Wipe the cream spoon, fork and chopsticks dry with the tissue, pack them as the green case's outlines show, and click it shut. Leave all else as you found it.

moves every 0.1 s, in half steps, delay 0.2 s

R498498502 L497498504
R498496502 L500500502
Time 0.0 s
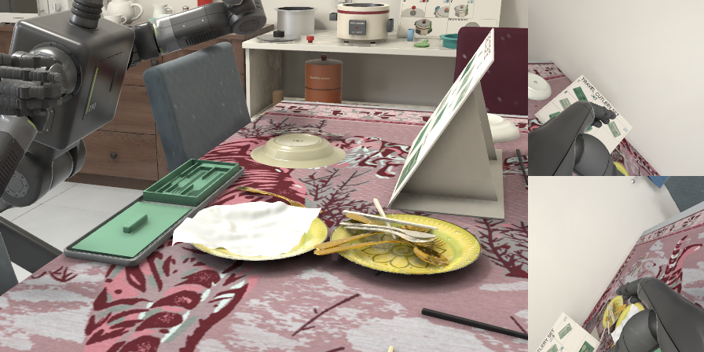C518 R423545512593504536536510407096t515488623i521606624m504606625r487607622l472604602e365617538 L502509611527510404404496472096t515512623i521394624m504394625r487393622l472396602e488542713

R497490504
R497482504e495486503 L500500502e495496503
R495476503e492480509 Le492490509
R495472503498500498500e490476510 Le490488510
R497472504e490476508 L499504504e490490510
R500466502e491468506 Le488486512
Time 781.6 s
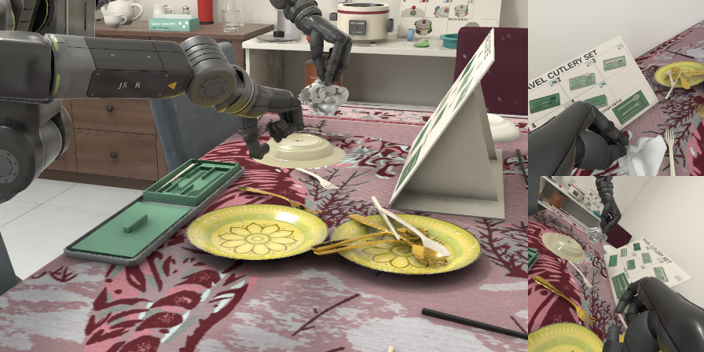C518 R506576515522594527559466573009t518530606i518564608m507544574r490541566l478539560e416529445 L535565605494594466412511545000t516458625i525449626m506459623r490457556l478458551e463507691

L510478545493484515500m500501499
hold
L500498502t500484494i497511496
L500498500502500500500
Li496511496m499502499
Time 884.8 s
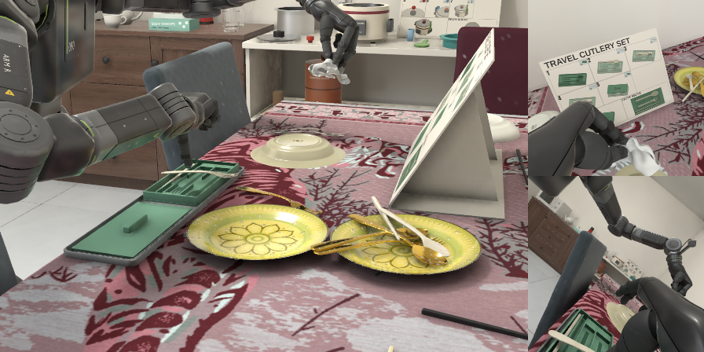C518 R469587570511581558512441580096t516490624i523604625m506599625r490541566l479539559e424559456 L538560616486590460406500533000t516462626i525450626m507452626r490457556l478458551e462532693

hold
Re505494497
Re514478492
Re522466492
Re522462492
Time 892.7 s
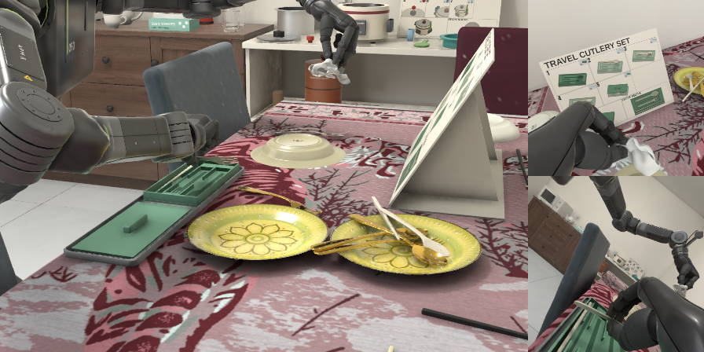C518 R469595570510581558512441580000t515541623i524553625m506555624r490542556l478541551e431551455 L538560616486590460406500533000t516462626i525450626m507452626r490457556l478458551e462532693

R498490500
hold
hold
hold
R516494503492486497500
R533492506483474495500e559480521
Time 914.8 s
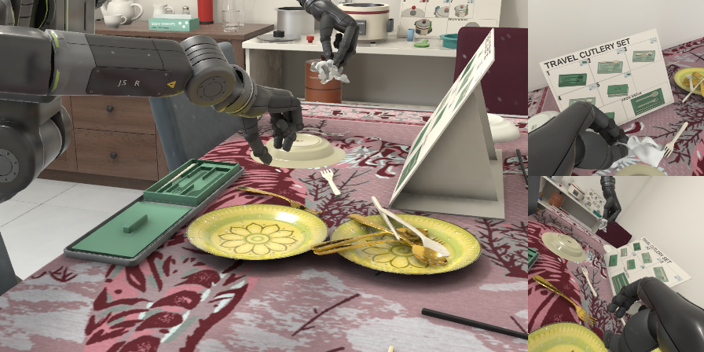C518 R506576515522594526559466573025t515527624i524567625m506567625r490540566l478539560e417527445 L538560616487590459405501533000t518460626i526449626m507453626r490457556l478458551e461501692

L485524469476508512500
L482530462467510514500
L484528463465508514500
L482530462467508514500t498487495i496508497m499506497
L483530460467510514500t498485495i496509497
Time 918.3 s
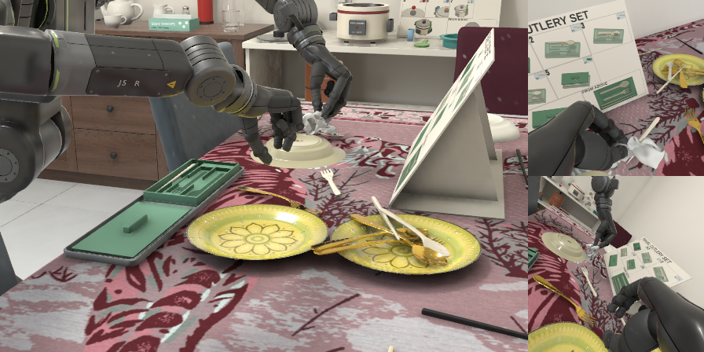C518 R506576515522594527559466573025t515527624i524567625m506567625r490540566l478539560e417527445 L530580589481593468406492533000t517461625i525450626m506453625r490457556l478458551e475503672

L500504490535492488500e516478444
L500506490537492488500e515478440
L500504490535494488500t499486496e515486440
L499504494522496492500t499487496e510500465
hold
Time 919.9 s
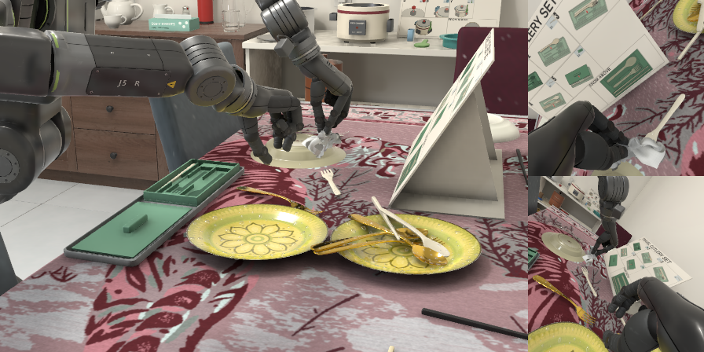C518 R506576515522594527559466573025t515527624i524567625m506567625r490540566l478539560e417527445 L532588587490598518402488516000t517462626i525451625m505454625r490457556l478458551e483503646

L497552506e508566512
L499544504e505556507
L498536502e504542501
L498526500
L498520498
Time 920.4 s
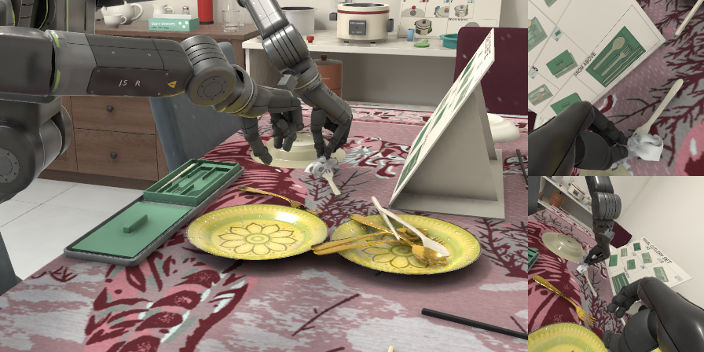C518 R506576515522594526559466573025t515527624i524567625m506567625r490540566l478539560e417527445 L532601587490597522402487513000t517462626i525451625m505454625r490457556l478458551e485518647

L499512494
L498506487
L498500479
L500498478
L502500476
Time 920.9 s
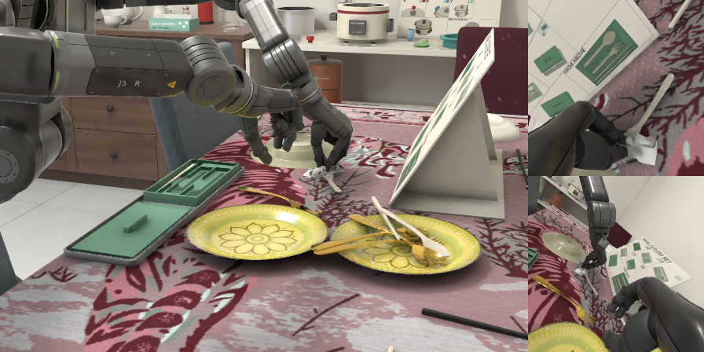C518 R506576515522594527559466573025t515527624i524567625m506567625r490540566l478539560e417527445 L532605585490597522402487513000t517462626i525451625m505454625r490457556l478458551e485521644

L500500476
L500500478
L500502478
L500502478
L498502475
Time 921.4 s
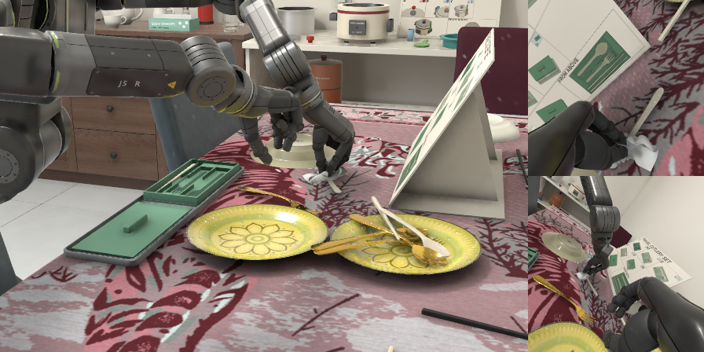C518 R506576515522594527559466573025t515527624i524567625m506567625r490540566l478539560e417527445 L532606578490597522402487513000t517462626i525451625m505454625r490457556l478458551e486523638

L500502478t499485495i497507497m500504498e499502471
Lt500484494
Lt500482493i497508497m500505497
L498500502t500480493i497509497m500506497
Lt500478492m499507496
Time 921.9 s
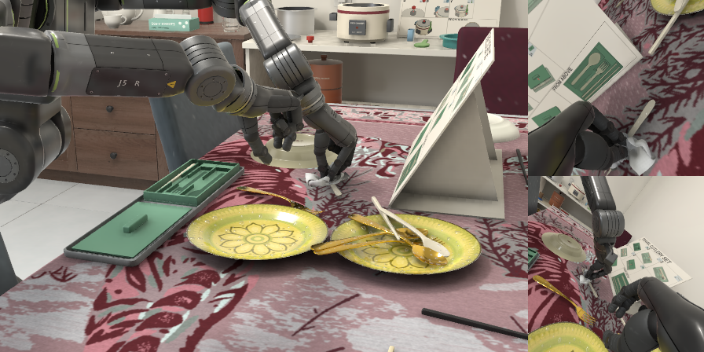C518 R506576515522594527559466573025t515527624i524567625m506567625r490540566l478539560e417527445 L533606573490597522402487513000t517462626i524451625m506455625r490457556l478458551e485524633

Lt500477492i496510496
hold
hold
hold
hold
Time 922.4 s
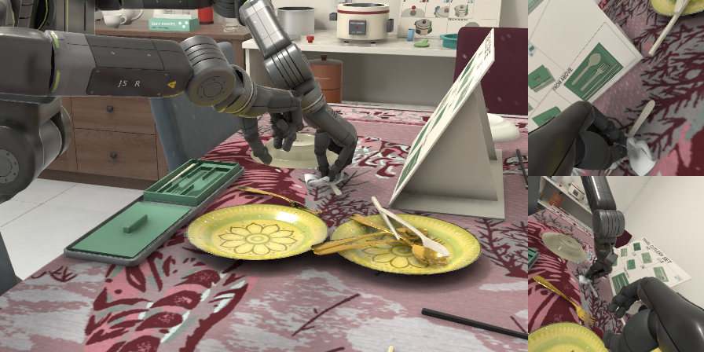C518 R506576515522594527559466573025t515527624i524567625m506567625r490540566l478539560e417527445 L533606573490597522402487513000t516461626i525451625m503456624r490457556l478458551e485523633

hold
hold
hold
L499502492
L499502482
L500500476
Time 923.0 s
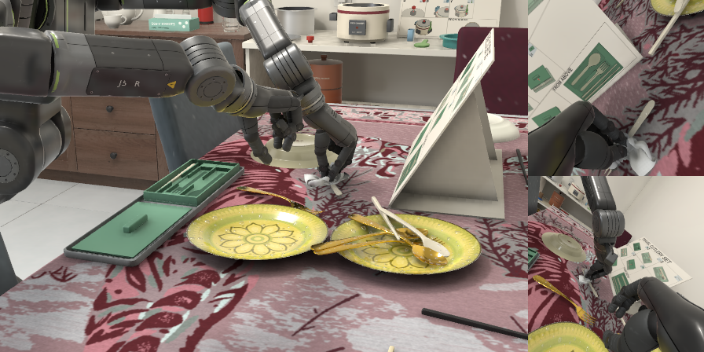C518 R506576515522594527559466573025t515527624i524567625m506567625r490540566l478539560e417527445 L533606572490597522402487513000t516461626i525451625m503456624r490457556l478458551e485524633

L501500474e496518475
L500502476e496522477
L500500478e498522479
L500500476e496522477
L500500476e496522475
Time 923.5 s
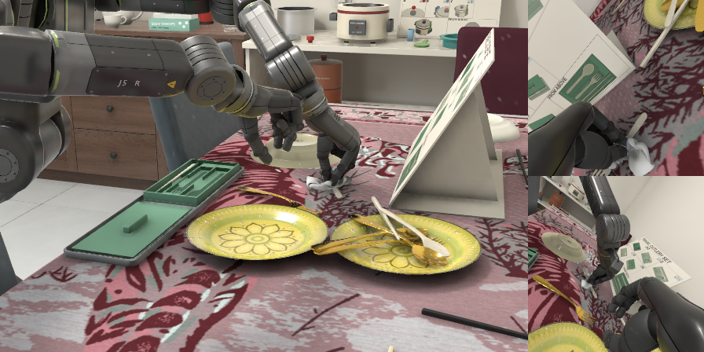C518 R506576515522594527559466573025t515527624i524567625m506567625r490540566l478539560e417527445 L533606565490597522402487513000t516461626i525451625m503456624r490457556l478458551e485527627

L500500476e494518475
L498500475t501481493i496508497m502505498e495520473
L500500476t501479492i496509496m502505497e493520472
L500500476m502506496e493518472
L500500478i496510496e493516472
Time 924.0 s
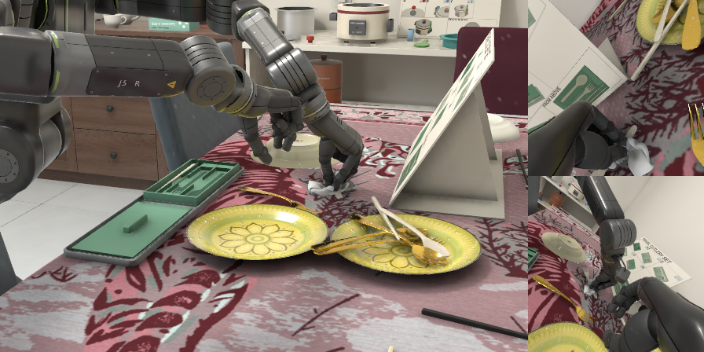C518 R506576515522594527559466573025t515527624i524567625m506567625r490540566l478539560e417527445 L534606558490597522402487513000t516460626i525451625m504455625r490457556l478458551e483532621

L502496480e492516474
L500482488500500500500e494512487
L499464496e500506500
L500438502t499484494i497509497m498506497e503498509
L499418504t498488496i497507497m498504498
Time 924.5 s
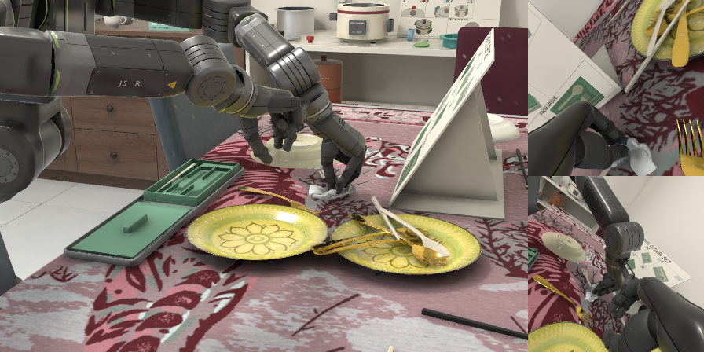C518 R506576515522594527559466573025t515527624i524567625m506567625r490540566l478539560e417527445 L534603554490597522402487513000t518461626i525450626m507454625r490457556l478458551e482535618

L499404506
L500406514498500500500i497506498
L500416536490502500500
L501434563482504501500t499486495
L502450590473506501500t499485495i497508497m500504498
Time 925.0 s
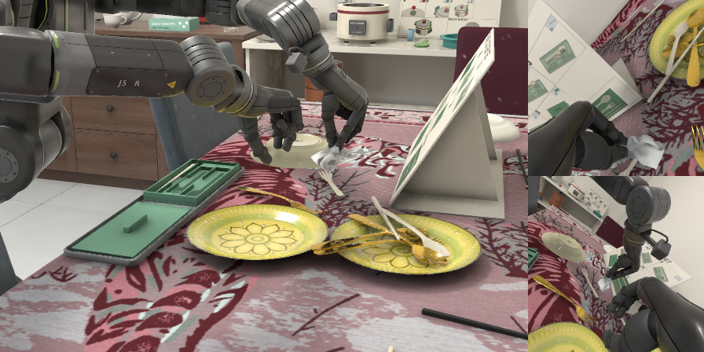C518 R506576515522594527559466573025t515527624i524567625m506567625r490540566l478539560e417527445 L535581557490598519402488514000t517461626i525450626m506454625r490457556l478458551e485527625

L504462602469508503500t499483494i497509497m500505497e495500641
L505468609469508503500t500481493i497509496m499506497
L503466608469508503500t500480492i497510496m499507496
L501468606469508503500t500478492i496510496
L503468608467508502500t500479492
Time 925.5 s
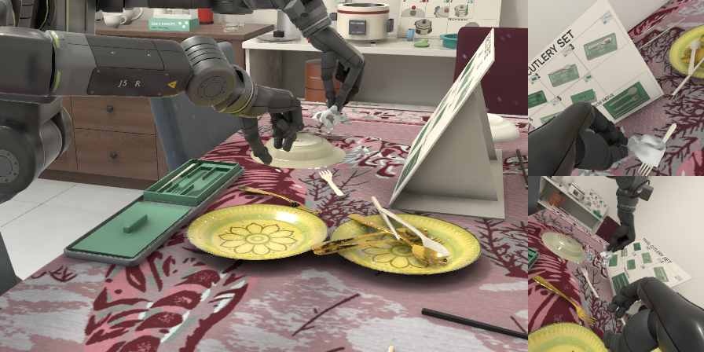C518 R506576515522594527559466573025t515527624i524567625m506567625r490540566l478539560e417527445 L536570581490599494403491523000t517461626i525451625m506455625r490457556l478458551e482528661

L505470607469506503500t500478492m498507496e445512604
L505468609469506503500
L503468608467508502500t499480493m498506497
L504470602469508501500t499482494i497509497m500505497
L503482565482504501500t500480493m500506497
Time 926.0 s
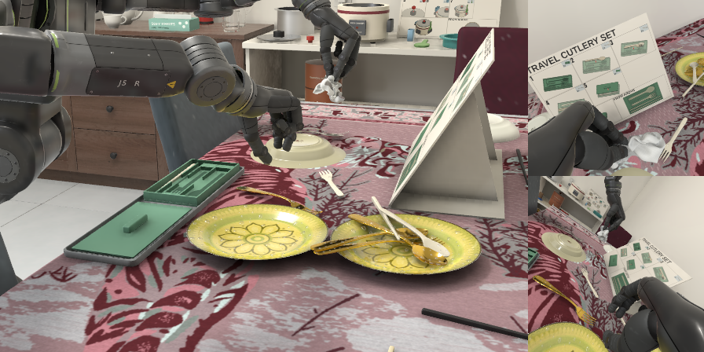C518 R506576515522594527559466573025t515527624i524567625m506567625r490540566l478539560e417527445 L537562608487594467405498531000t517461626i524450625m505455625r490457556l478458551e467532688

L500492524t500482494m500505497
Lt499484495i498509497
Lt499488496i498507497m501503498
hold
hold
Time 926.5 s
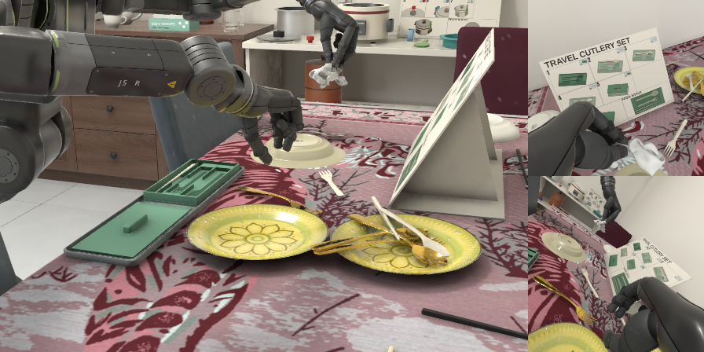C518 R506576515522594527559466573025t515527624i524567625m506567625r490540566l478539560e417527445 L538560616486591460406500533000t517461626i525450625m505454625r490457556l478458551e462534693

hold
hold
hold
hold
hold
hold
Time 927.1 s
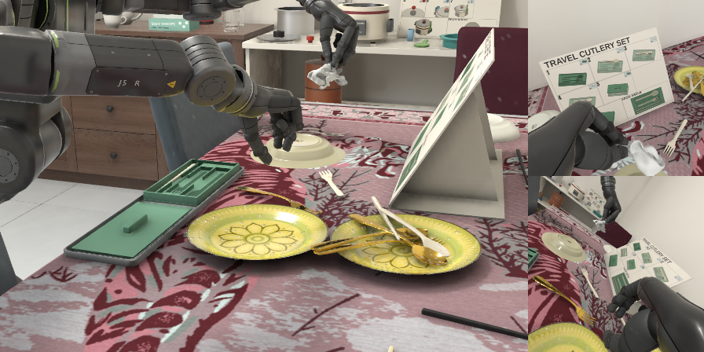C518 R506576515522594526559466573025t515527624i524567625m506567625r490540566l478539560e417527445 L538560616486591460405500533000t517462626i524451625m507454625r490457556l478458551e462533693

hold
hold
hold
hold
hold
hold
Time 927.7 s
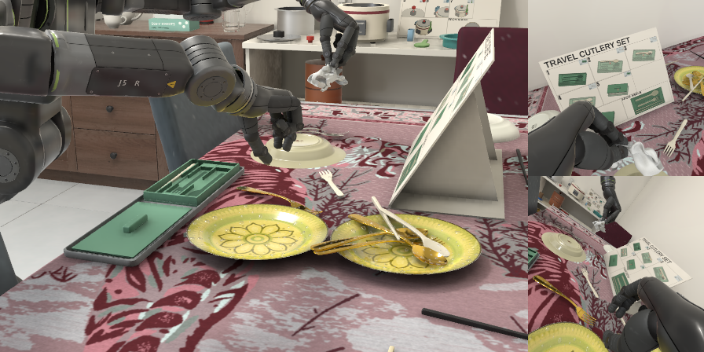C518 R506576515522594526559466573025t515527624i524567625m506567625r490540566l478539560e417527445 L538560616486591460405500533000t517462626i524450625m507454625r490457556l478458551e462533693

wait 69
L491522472510488500500
L486544445521478498500
L482554430527472497500t499486495
L482554432527470497500t499487496
L482554432525470496500t499486495e546502435
L482554432525472496500t499487496
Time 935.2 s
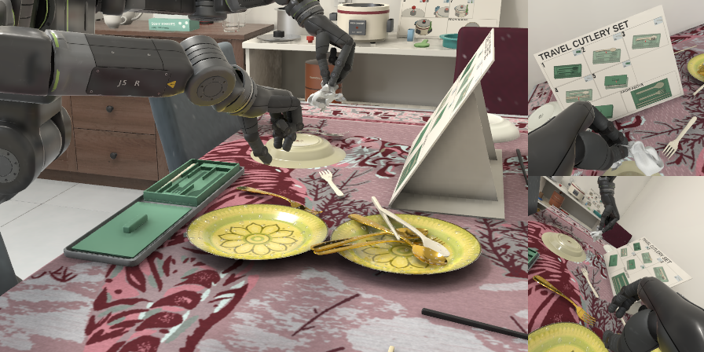C518 R506576515522594526559466573025t515527624i524567625m506567625r490540566l478539560e417527445 L535570604493596474401497515000t517462626i524450625m507454625r490457556l478458551e469534685

L483552434527472497500t499485495i498507497m499504498
L483554436527472499500t499487496i498506498m499503499
L486556445523476498500t499486496
L487558457517480497500t499484495i498507498m499504498
L492560478511488498500t499486495e508524453
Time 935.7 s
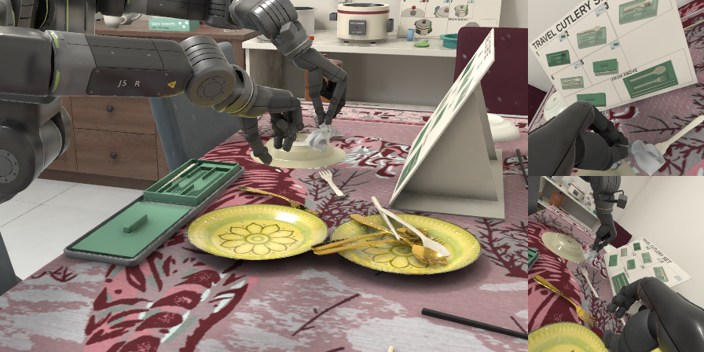C518 R506576515522594527559466573025t515527624i524567625m506567625r490540566l478539560e417527445 L531586587499600495401499490000t517462626i524450626m506454625r490457556l478458551e480537663

L496560491t499487496i498507498m500503499e500524478
L498552500e496524491
L498542502m500503498e495522495
L498532502e496516497
L498526500
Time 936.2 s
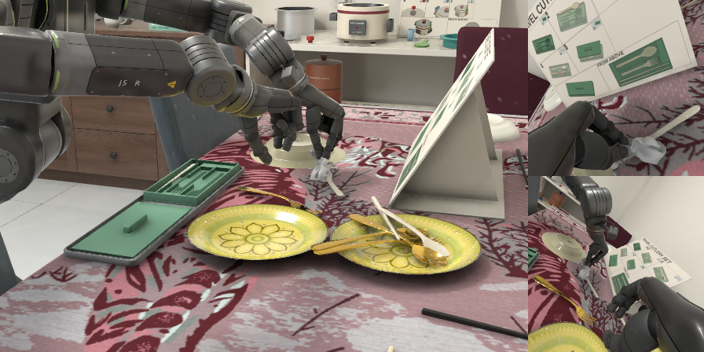C518 R506576515522594526559466573025t515527624i524567625m506567625r490540566l478539560e417527445 L531600584500600500401500484000t517462626i525451625m506454625r490457556l478458551e480544656

L499516494
L500510486
L502504476
L503500470
L504498464
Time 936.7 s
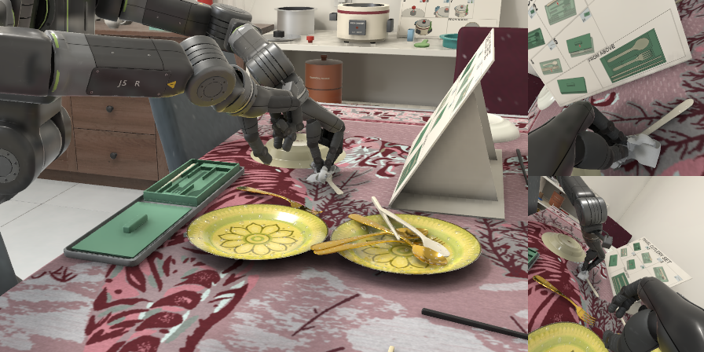C518 R506576515522594527559466573025t515527624i524567625m506567625r490540566l478539560e417527445 L531605581500600500401500484000t517461626i525450625m506454625r490457556l478458551e480546652

L506500467
L504502466
L504502466
L504500464
L504500464e503496462
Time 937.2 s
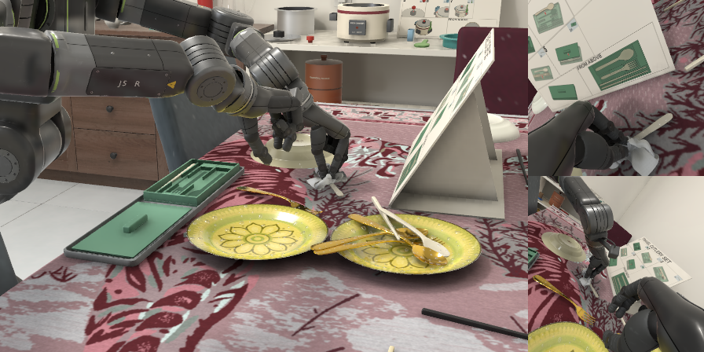C518 R506576515522594527559466573025t515527624i524567625m506567625r490540566l478539560e417527445 L533606572500600500401500484000t517461626i525450625m506454625r490457556l478458551e481548643

L504500464e501494462
L504498466
L504496464
L504498464
L504498464
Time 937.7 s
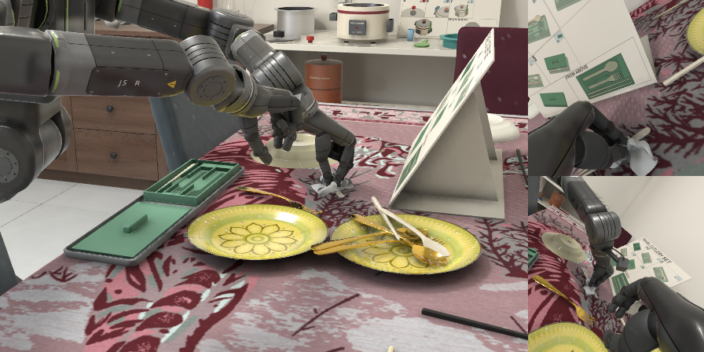C518 R506576515522594527559466573025t515527624i524567625m506567625r490540566l478539560e417527445 L534606562500600500401500484000t517461626i525450625m506454625r490457556l478458551e482547632

L504498466
L503496472
L502496480
L497498504
L495498526
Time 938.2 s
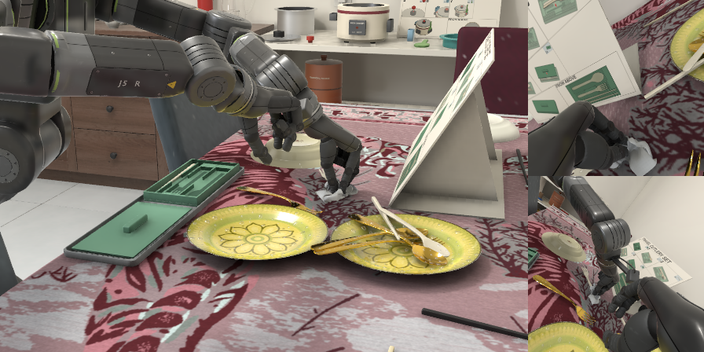C518 R506576515522594527559466573025t515527624i524567625m506567625r490540566l478539560e417527445 L536606554500600500401500484000t517461626i525450625m506454625r490457556l478458551e481547623

L493498539
L491498539e505496540
L491498539
L493496537
L493496537
